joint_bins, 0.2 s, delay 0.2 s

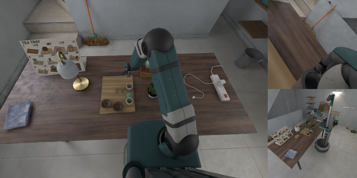R joints -21 47 106 -10 0, 599 223 96, 1 0 -100, 93 36 1, 24, tips 15 19 124, 15 72 125, 6 44 64. Torso joints 663. Base. Head 0 60. Camera 7 174 848, 50 0 -87, 0 -100 0

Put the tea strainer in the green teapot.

141 124 122 138 128 23 128 128 128 128 128 128 128 128 128 128 128 128 128 128 128
